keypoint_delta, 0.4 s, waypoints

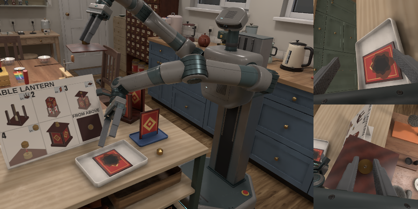R -313 205 1115, -42 82 -39, -68 0 73, 32. L -174 534 819, -12 55 -83, -46 71 54, 124. Base. Camera 626, 2 42 91, 100 -4 0

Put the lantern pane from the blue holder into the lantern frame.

R500499500494501508507501493 L525440520502478499472551527 B500500500
